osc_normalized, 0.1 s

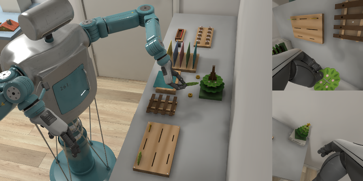R 496 -334 391, 0 0 -100, 100 0 0, 96, tips 15 -12 123, 21 106 124, 4 106 125. L 567 317 209, 62 57 -54, -24 79 56, 0, tips 19 -51 120, 23 -62 128, 5 -61 126. Base. Camera 1097 -653 1133, -49 57 -66, 80 59 -8

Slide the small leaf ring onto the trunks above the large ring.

[0.000, 0.000, 0.000, 0.000, 0.000, 0.000, -1.00, 0.000, 0.000, 0.000, 0.000, 0.000, 0.000, 0.000, 0.000, 0.000, 0.019, 0.116, 0.013, 0.137, 0.053, -0.152, 1.00, 0.000, 0.000, 0.000, 0.000, 0.000, 0.000, 0.000, 0.000, 0.000, 0.000, 0.000, 0.000]
